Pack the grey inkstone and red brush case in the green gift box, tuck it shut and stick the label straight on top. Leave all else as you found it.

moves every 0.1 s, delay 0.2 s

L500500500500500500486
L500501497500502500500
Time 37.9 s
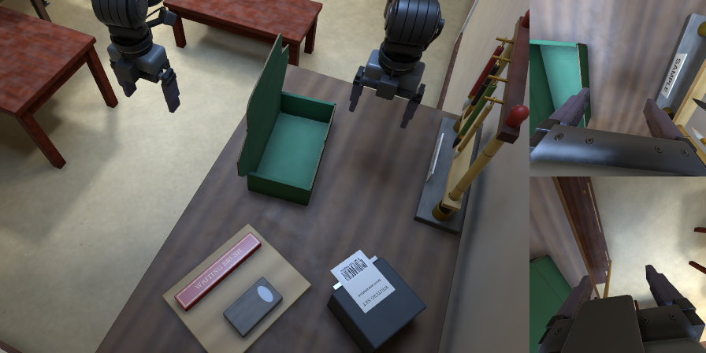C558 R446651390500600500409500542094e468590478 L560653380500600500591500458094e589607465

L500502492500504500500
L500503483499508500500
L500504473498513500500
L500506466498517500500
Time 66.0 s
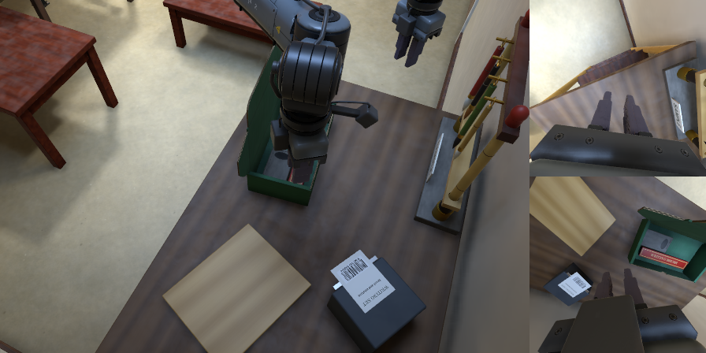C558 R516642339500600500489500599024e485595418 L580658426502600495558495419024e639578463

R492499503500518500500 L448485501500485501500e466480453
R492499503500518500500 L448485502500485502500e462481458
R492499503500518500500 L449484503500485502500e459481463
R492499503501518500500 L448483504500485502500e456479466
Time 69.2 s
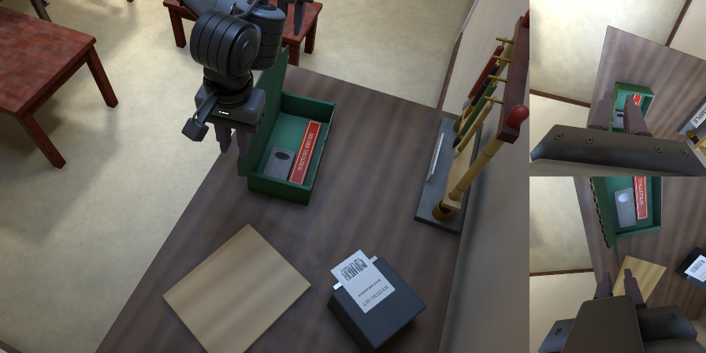C558 R491639349500600500595500468024e461597423 L517639429499600495595500468024e587550424

R501517501 L500517500
R501520500 L500520499
R500521500 L499520499
R500519500500500500476 L500518499500500500476
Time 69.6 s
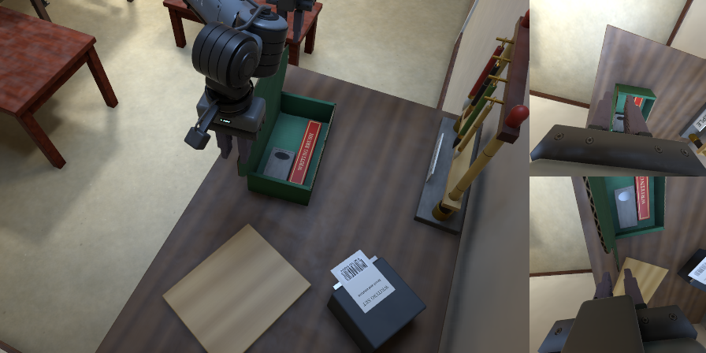C558 R491646349500600500595500468024e466599425 L517646428499600495595500468024e587553425

R500515500 L499515499
R500511500 L500511499
L500506500
R500501500
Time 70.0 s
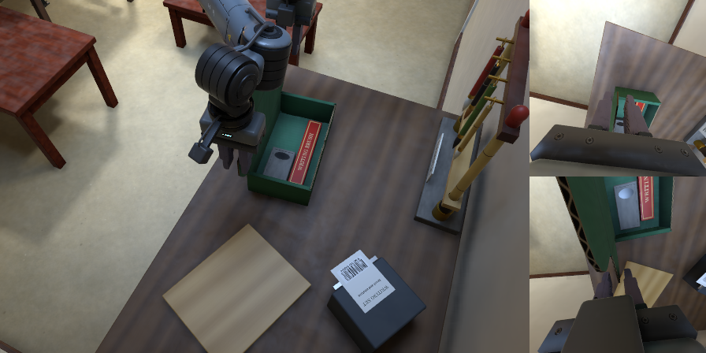C558 R491653349501600500595499468024e473600428 L517653428499600495595500468024e586557426

hold
hold
hold
hold
R502500499500495500500 L502499499500504500500
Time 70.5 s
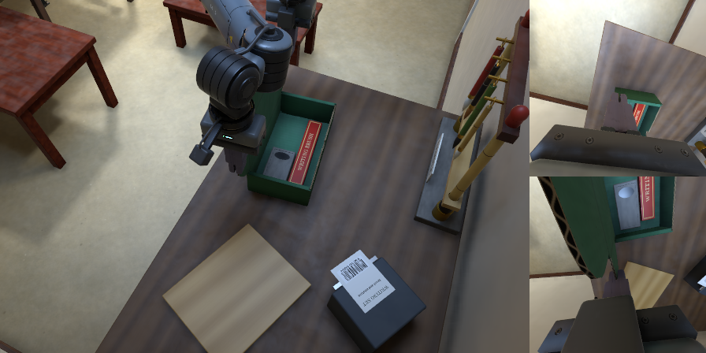C558 R491653349500600500595500468002e473600428 L517653428499600495595500468002e586557427

R505500499500489500500 L504499498500510500500
R507500499500485500500 L506500497500514501500e506491496
R508500499500483500500 L507500496500516500500
R509500499500482500500 L507500495500518500500
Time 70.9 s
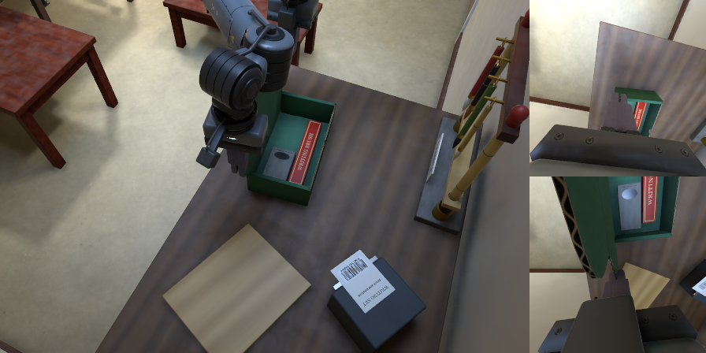C558 R492653349500600500598500481002e474601428 L519653428498600496590500456002e587555426

R509500500500482500500 L507500494500518500500
R509500501500482500500 L507500494500518500500
R509500501500482500500 L507500493500518500500
R509501502500482501500 L507500493500518501500
